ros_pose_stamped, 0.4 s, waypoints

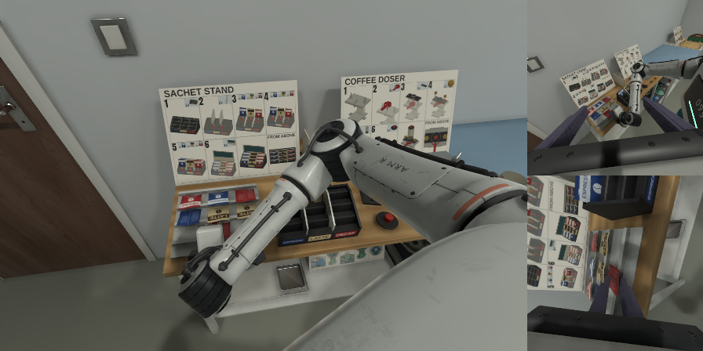R 476 -123 34, 68 -30 -67, -61 27 -75, 22. L 333 82 463, 34 -78 -53, -90 -43 7, 128. Base. Camera 139 -44 570, 60 -39 -70, -54 -84 0
right_pose: {position: {x: 0.4755, y: -0.1233, z: 0.0338}, orientation: {x: -0.497, y: 0.765, z: -0.342, w: 0.224}}
right_gripper: {position: 0.0224}
left_pose: {position: {x: 0.3326, y: 0.0825, z: 0.4625}, orientation: {x: 0.750, y: -0.451, z: 0.393, w: 0.281}}
left_gripper: {position: 0.1280}
base: {forward: 0.0000, left: 0.0000, turn_left: 0.000}

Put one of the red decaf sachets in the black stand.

right_pose: {position: {x: 0.4902, y: -0.1296, z: 0.0467}, orientation: {x: -0.498, y: 0.765, z: -0.342, w: 0.225}}
